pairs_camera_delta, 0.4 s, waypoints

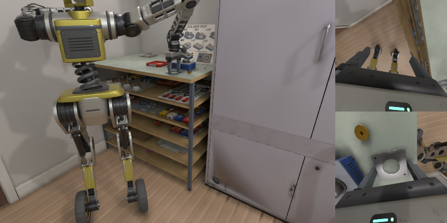R 41 -253 1272, 2 91 40, -59 34 -73, 83. L -479 -411 1316, 3 91 41, 97 -13 22, 110. Base. Camera 1156, -3 -91 -41

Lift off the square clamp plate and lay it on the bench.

R: position x=+0 y=+0 z=+0 grip=+14 | L: position x=+0 y=+0 z=+0 | base forward=+0 left=+0 turn_left=+0.0
